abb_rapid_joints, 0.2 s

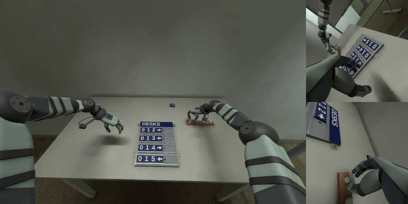R joints 99 24 25 41 -7 -42 -62, 686 -265 61, 0 1 -100, 73 69 1, 23, tips 13 21 104, 20 57 105, 5 57 105, -8 34 55. L joints 132 22 -4 86 -37 -49 -81, 510 227 137, 0 0 -100, -1 100 0, 48, tips 13 -9 105, 20 -69 106, 5 -69 105, -8 -34 55. Torso joints 676. Base. Camera 142 2 642, 78 2 -62, 3 -100 0
T_ROB_R: MoveAbsJ [99.4,23.7,25.5,41.3,-6.9,-42.0,-61.6], vmax, fine, tool0;
T_ROB_R: g_MoveTo 23.4;
T_ROB_R: Set_thumb [12.8,21.1,104.2];
T_ROB_R: Set_index [19.8,57.1,104.9];
T_ROB_R: Set_middle [5.2,57.2,104.9];
T_ROB_R: Set_ring [-8.2,33.5,54.7];
T_ROB_L: MoveAbsJ [131.8,22.3,-4.4,86.1,-37.3,-48.9,-80.8], vmax, fine, tool0;
T_ROB_L: g_MoveTo 47.8;
T_ROB_L: Set_thumb [13.1,-8.7,104.6];
T_ROB_L: Set_index [20.3,-69.4,105.6];
T_ROB_L: Set_middle [4.9,-68.9,105.1];
T_ROB_L: Set_ring [-8.2,-34.0,55.1];
Set_torso [676.3];
Set_base [0.0,0.0,0.0];

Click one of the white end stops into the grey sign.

T_ROB_R: MoveAbsJ [97.7,23.3,26.1,38.1,-6.7,-43.0,-60.9], vmax, fine, tool0;
T_ROB_R: g_MoveTo 27.8;
T_ROB_R: Set_thumb [12.8,19.0,104.5];
T_ROB_R: Set_index [19.8,60.0,105.3];
T_ROB_R: Set_middle [5.2,60.0,105.3];
T_ROB_R: Set_ring [-8.2,33.5,54.5];
T_ROB_L: MoveAbsJ [131.9,22.3,-4.4,86.2,-37.3,-48.9,-80.8], vmax, fine, tool0;
T_ROB_L: g_MoveTo 48.1;
T_ROB_L: Set_thumb [13.2,-8.8,104.6];
T_ROB_L: Set_index [20.3,-69.9,105.6];
T_ROB_L: Set_middle [4.9,-69.1,105.1];
T_ROB_L: Set_ring [-8.2,-33.9,54.7];
Set_base [0.2,-0.1,0.0];
